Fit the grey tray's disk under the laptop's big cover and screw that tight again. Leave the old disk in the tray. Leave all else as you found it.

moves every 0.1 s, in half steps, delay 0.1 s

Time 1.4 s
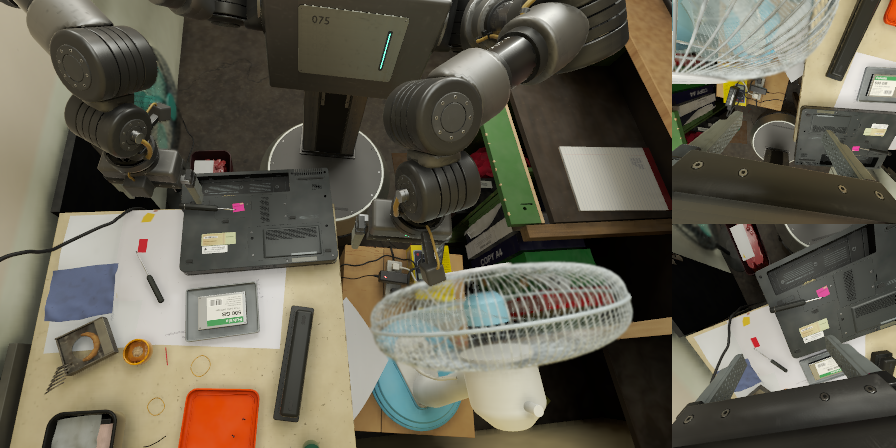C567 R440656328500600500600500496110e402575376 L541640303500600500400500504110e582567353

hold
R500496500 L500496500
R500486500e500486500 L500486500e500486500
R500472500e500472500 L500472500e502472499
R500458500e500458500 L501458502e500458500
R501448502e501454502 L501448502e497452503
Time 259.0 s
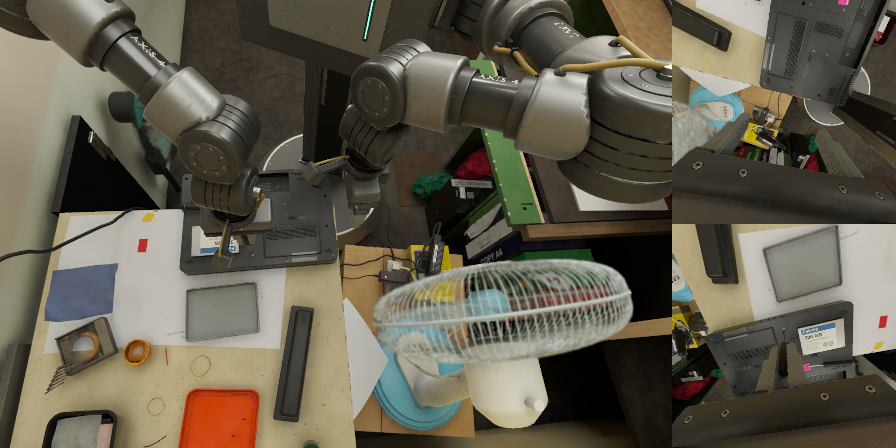C567 R477663312499600500403499477010e435561345 L526651329499600500488500599092e576557304

R500500500502428499500
R500498500500428500500
R501500502500426500500
R500498500500428500500e503492503
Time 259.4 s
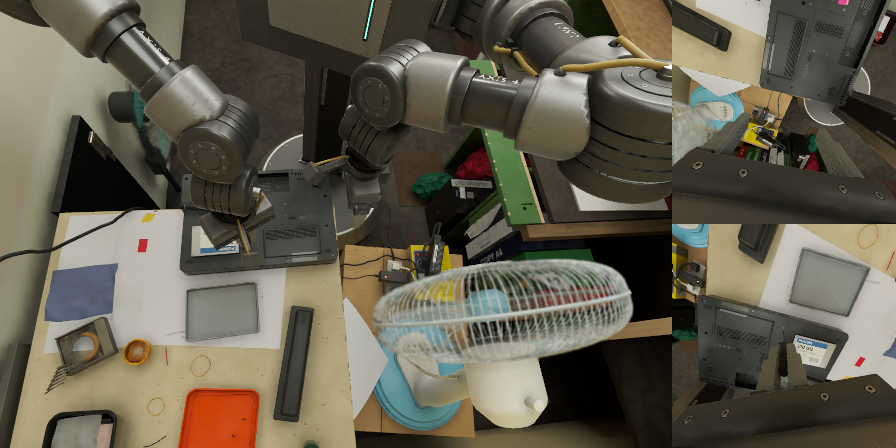C567 R477663312500600500422500437010e437558345 L526651329499600500488500599092e576557304

R500498500499428498500
R500498500499428498500
R498500501500428500500e498500501
R501500502500430500500e495508498
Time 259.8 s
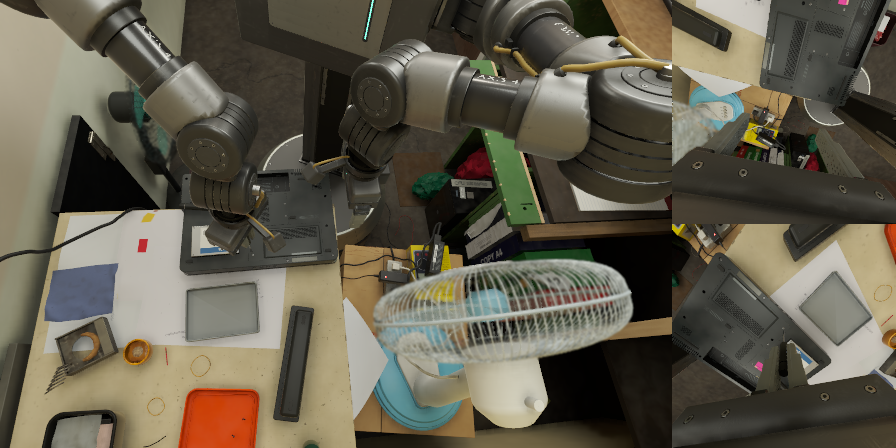C567 R477663312500600500468500405010e438556346 L526651329499600500488500599092e576557304

R500500500500428500500
R500498500500430500500e502500499
R500498500500436500500e497502499
R500500500500444500500
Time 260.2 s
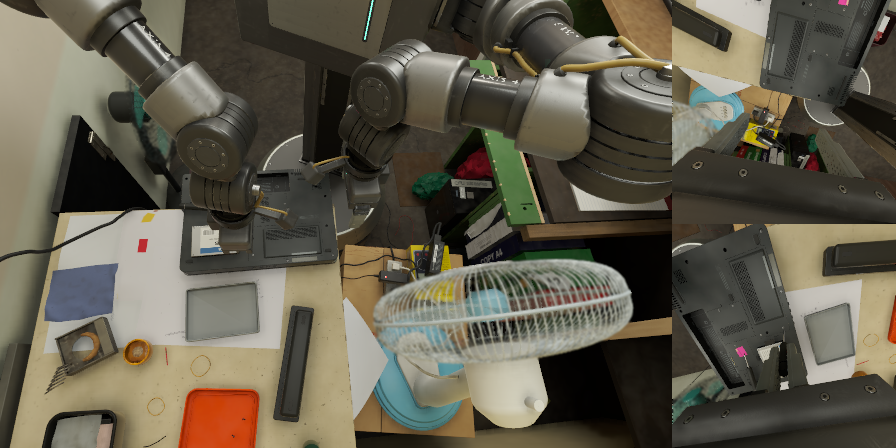C567 R477663312500600500517500402010e438557346 L526651329499600500488500599092e576557304

R500500500500460500500
R501500502500476500500
R501498502500490500500
R500500500500496500500
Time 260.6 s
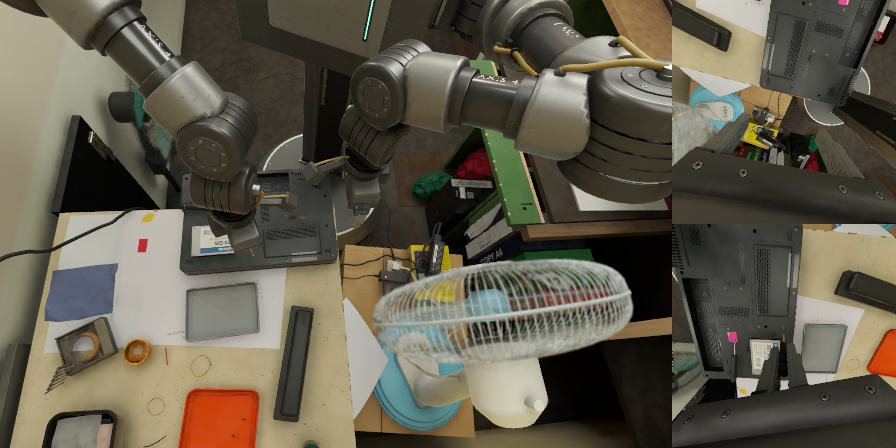C567 R477663312500600500541500409010e438556346 L526651329499600500488500599092e576557304

hold
hold
hold
R501506502
R501514502
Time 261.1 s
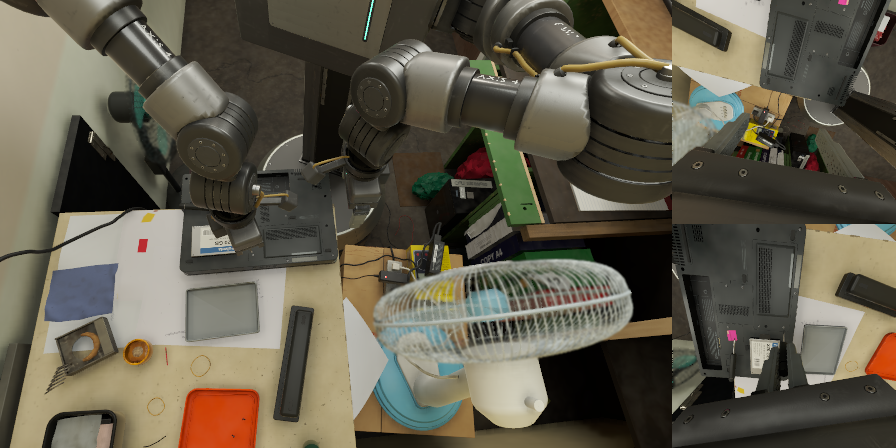C567 R477663312500600500542500409010e438556346 L526651329499600500488500599092e576557304

R501518502
R500518500
R500514500
R500510500
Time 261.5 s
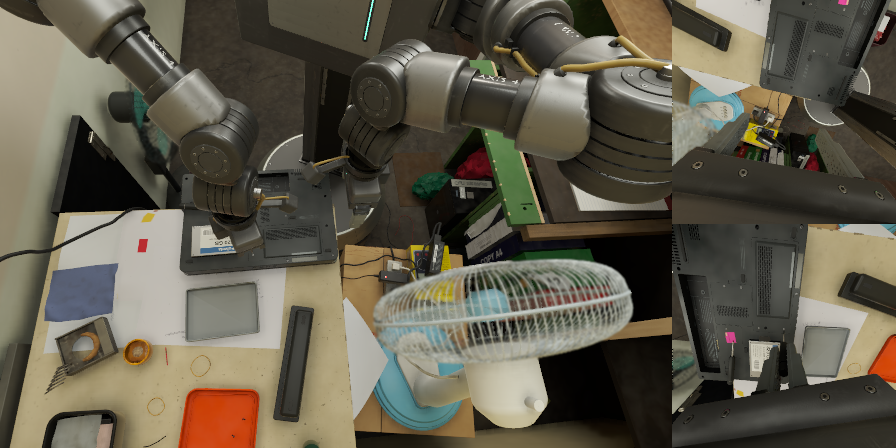C567 R477667312500600500542500409010e439559345 L526651329499600500488500599092e576557304

R500506500e496512495
R498508501e493516494
Re494512496
hold
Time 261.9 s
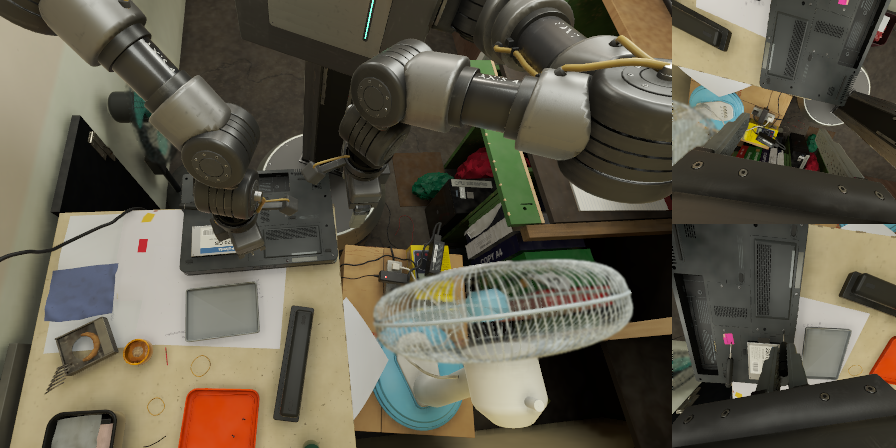C567 R477668312500600500542500409010e437561344 L526651329499600500488500599092e576557304

hold
R498506501501532502500
R496506500501564502500
R496506500500582500500
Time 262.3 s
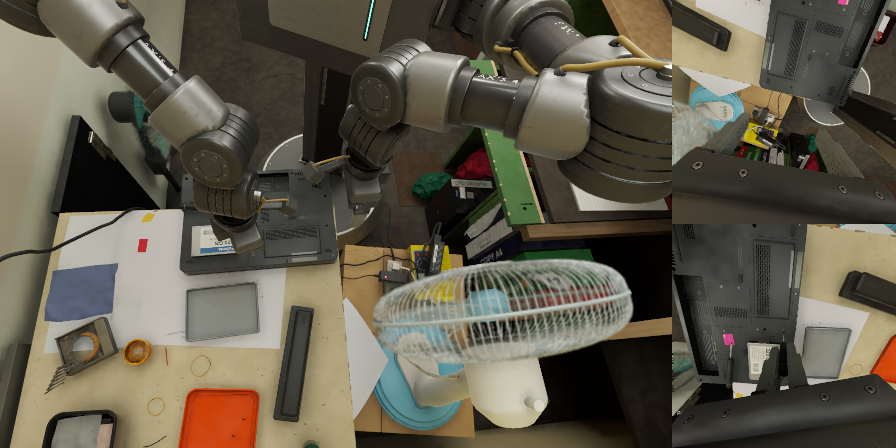C567 R477668312500600500530500405010e437562344 L526651329499600500488500599092e576557304

R495506498500584500500
R497504499500584500500
R497504499501580502500
R497504499499552503500
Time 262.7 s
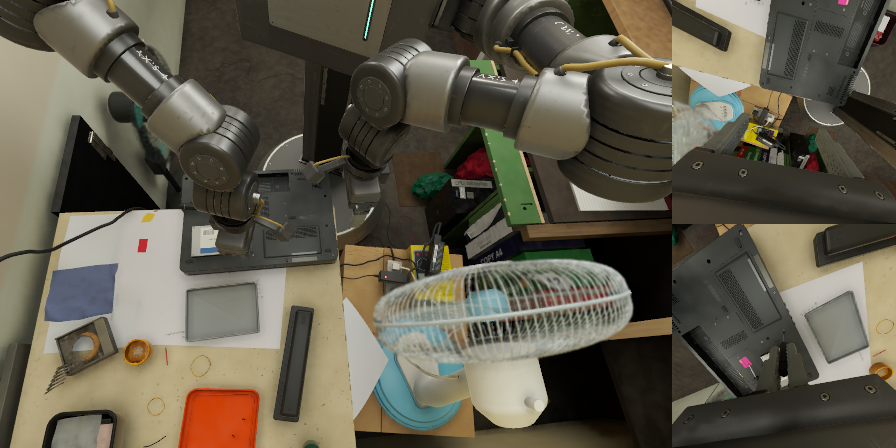C567 R477668312501600500473500404010e433566343 L526651329499600500488500599092e576557304

R497504499498522501500
hold
hold
hold
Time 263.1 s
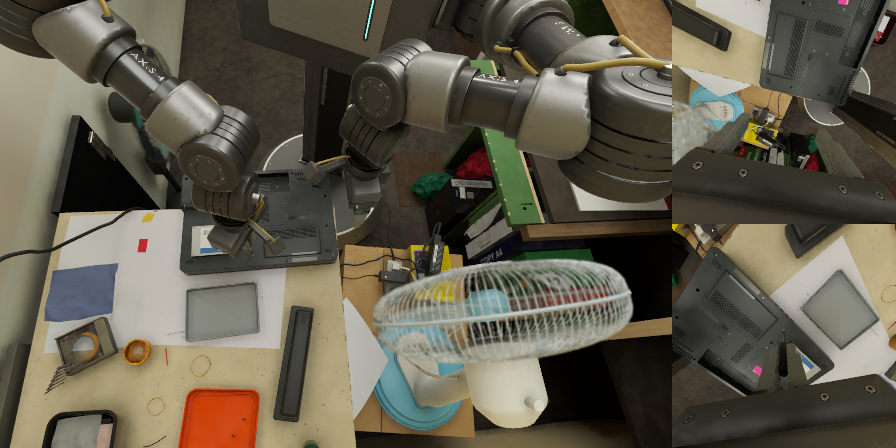C567 R477668312501600500457500410010e432567343 L526651329499600500488500599092e576557304

R499504498501544502500
R499504498501590502500
R499504498499614503500
R499504498498618501500e489528496
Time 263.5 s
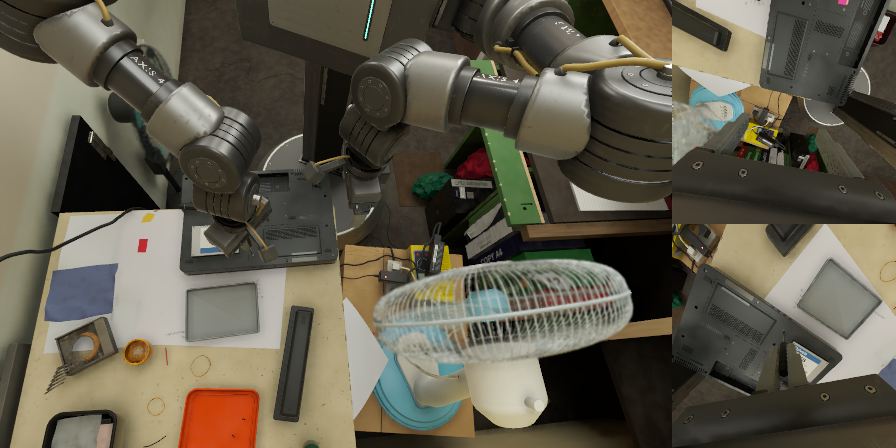C567 R477668312500600501426500432010e431571342 L526651329499600500488500599092e576557304

R497504499498618501500
R497504499500618500500
R497504499500616500500e490524498
R497504499498616501500e496506500
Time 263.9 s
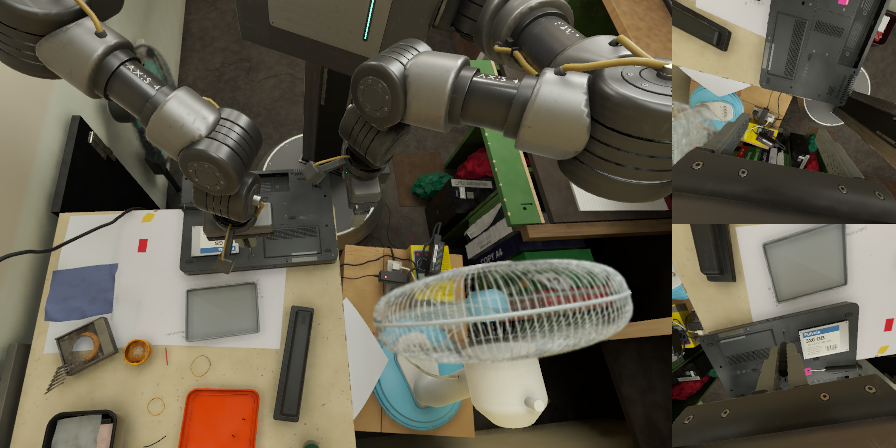C567 R477668312500600501400500507010e429576342 L526651329499600500488500599092e576557304

R497504499498618501500e500502500
R499504498498618501500e504494500
R499504498501616502500
R499504498500618500500e502502499
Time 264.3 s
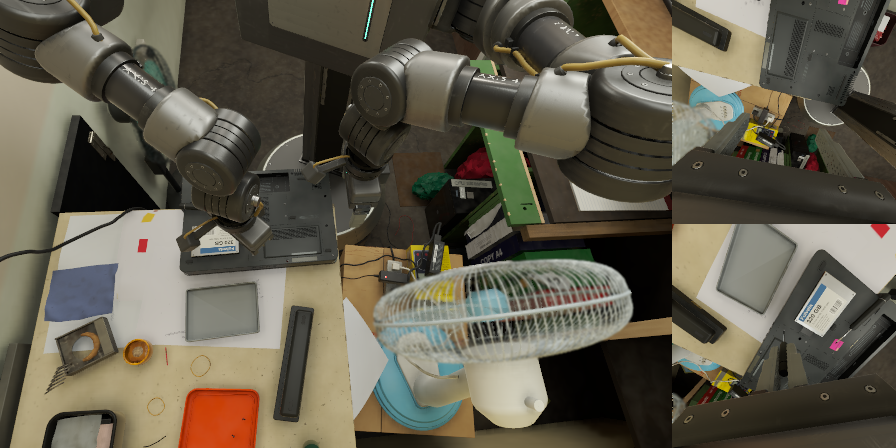C567 R477668312500600500437500577010e429575342 L526651329499600500488500599092e576557304

R497504499498618501500e502502499
R498504501498618501500e496506500
R498504501498616501500e502502499
R497504499500616500500e502500499
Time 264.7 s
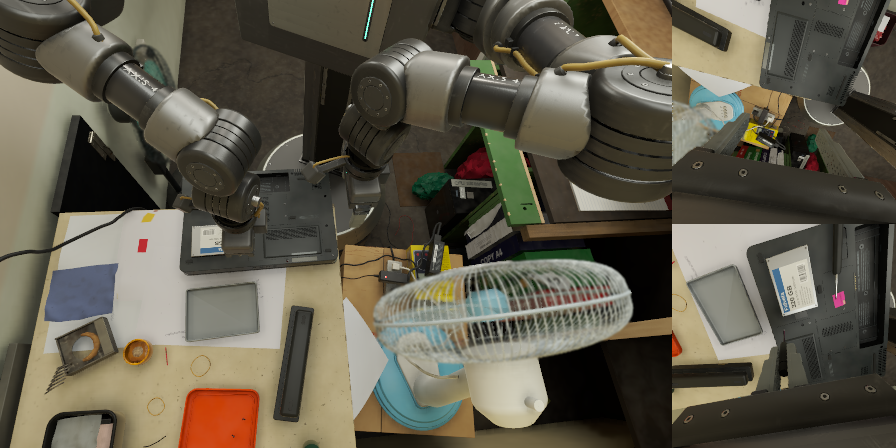C567 R477668312500600500512500599010e429576342 L526651329499600500488500599092e576557304

R499504498500618500500e506496499
R499504498500618500500
R500504500498616501500e500502500
R498504501498610501500e500500500
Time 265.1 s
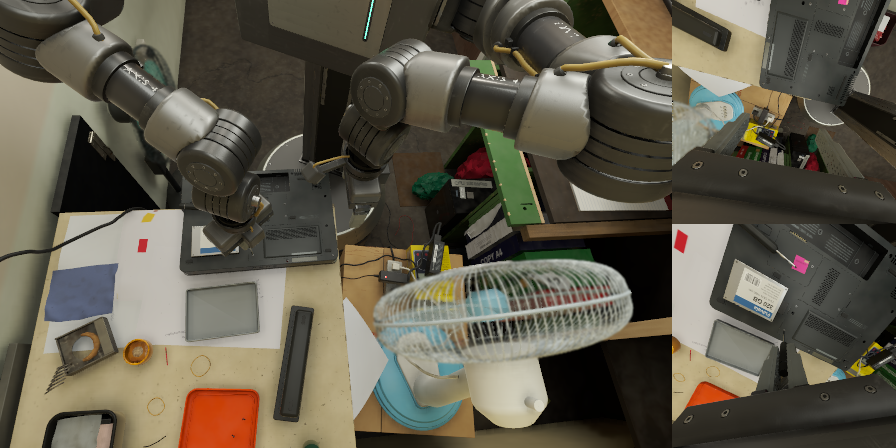C567 R477668312500600500574500567010e429576342 L526651329499600500488500599092e576557304

R497504499500572500500
R497504499500532500500
hold
hold
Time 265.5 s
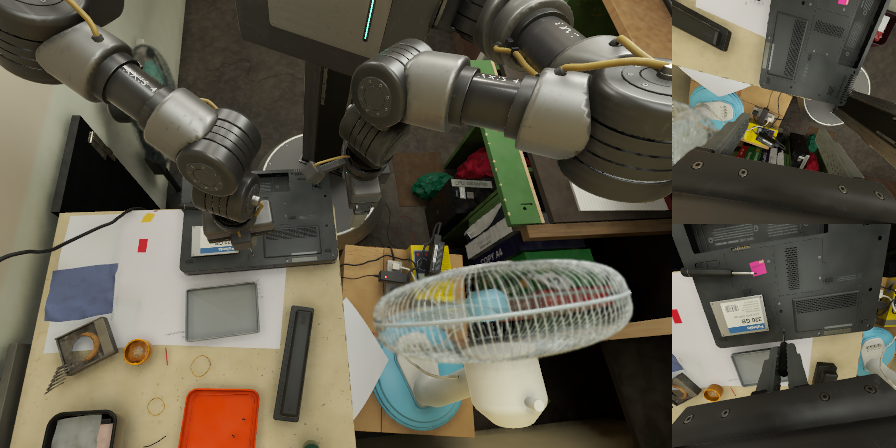C567 R477668312500600500598500521010e429576342 L526651329499600500488500599092e576557304

R500500500
R500496500500492500500
R500496500500450500500
R500498500500404500500e510476502
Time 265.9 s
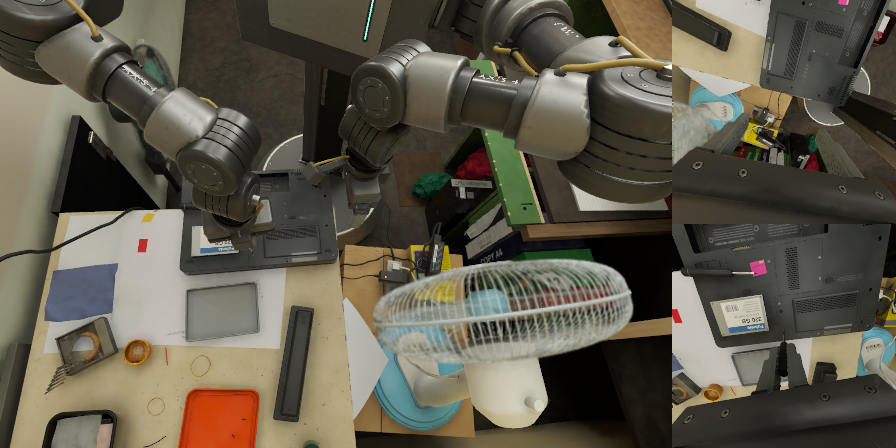C567 R477667312500600500595500533010e429575342 L526651329499600500488499599092e576557304

R498500501500378500500
R500498500500372500500
R500498500500370500500e517470503
R500500500500372500500
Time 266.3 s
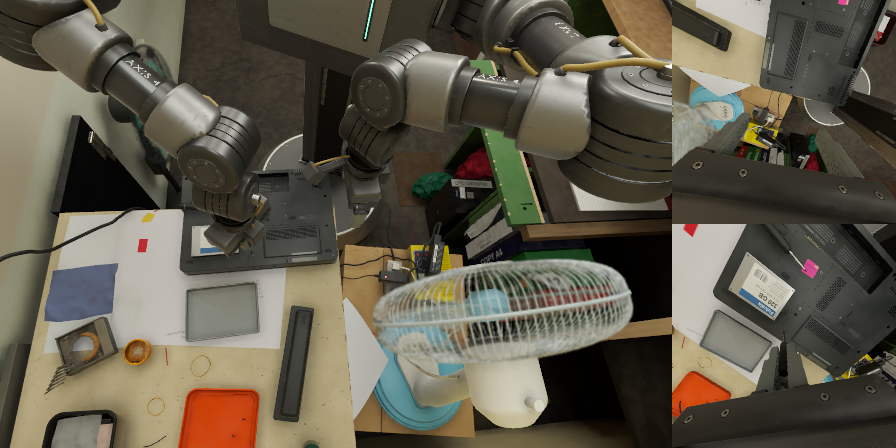C567 R477667312500600500536500593010e432569343 L526651329499600500488500599092e576557304

R500500500500372500500e518468505
R500498500500372500500
R500498500500372500500e522468505
R500500500499374498500
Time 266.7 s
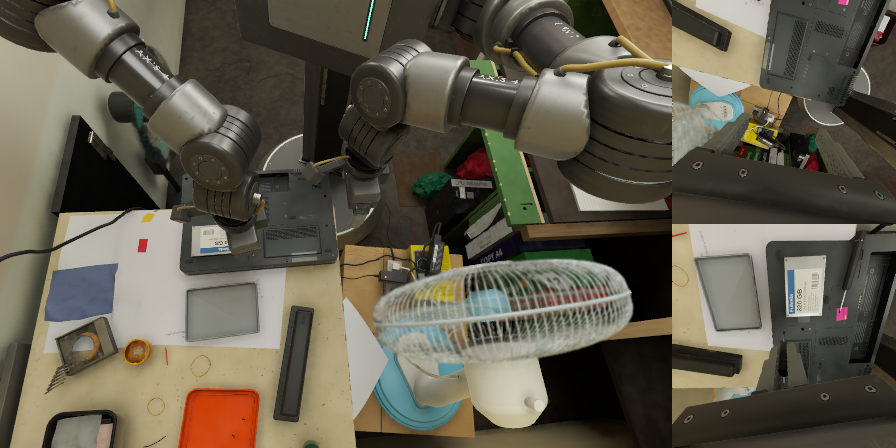C567 R477667312500600500449499586010e436563344 L526651329499600500488500599092e576557304

R500500500499374498500e512484503
R500500500500372500500
R500500500500372500500e504498500
R502498499500372500500e500500500
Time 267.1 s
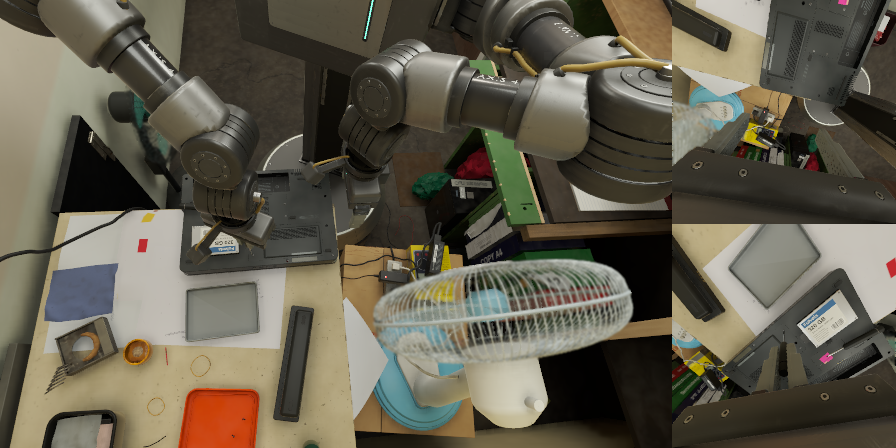C567 R477668312500600500403500525010e438560344 L525651329499600500488500599092e576557304

R500500500500372500500e497504499
R500498500500372500500e500500500
R501500502500372500500
R500500500500370500500e498500501
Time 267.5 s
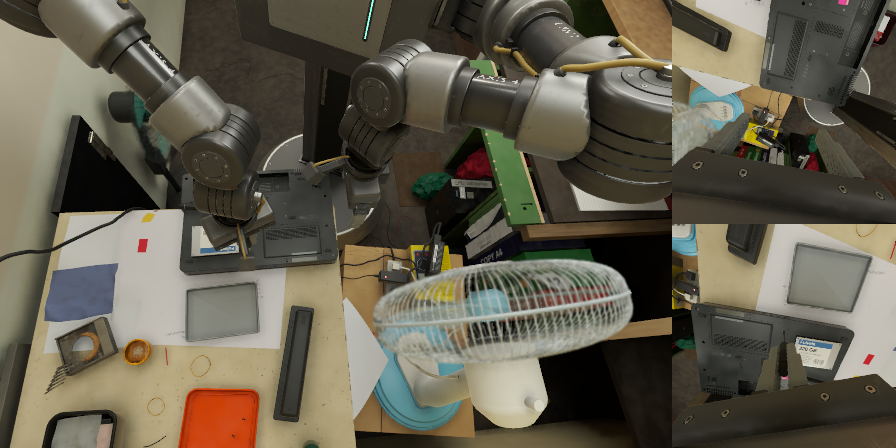C567 R477667312500600500427500432010e438560344 L526651329499600500488500599092e576557304

R500500500500370500500
R501500502502372499500e496504500
R500498500502372499500e495506498
R501502502502380499500
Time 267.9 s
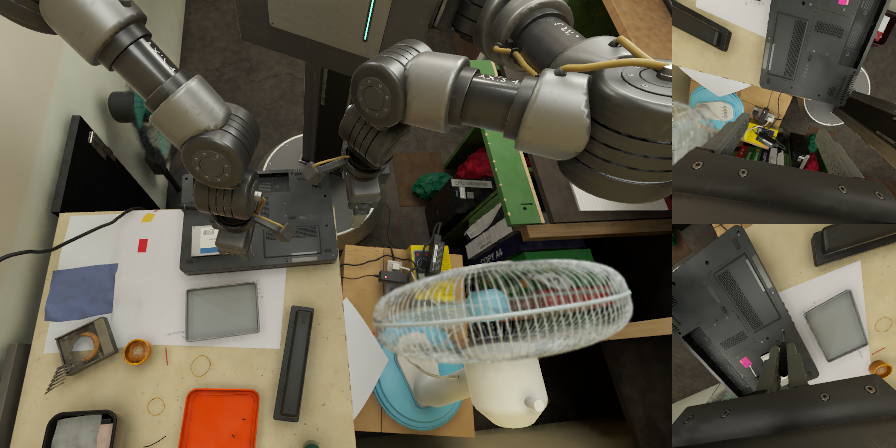C567 R477667312500600500508500400010e438561344 L526651329499600500488500599092e576557304

R498504501500420500500
R500506500
R500504500500494500500
hold
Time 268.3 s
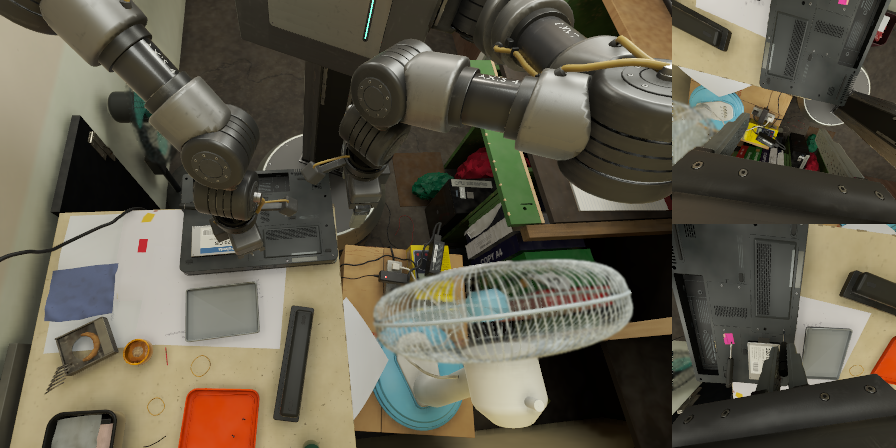C567 R477668312500600500542500409010e439560344 L526651329499600500488500599092e576557304

hold
R500504500500552500500
R500504500498602501500
R500504500498628501500
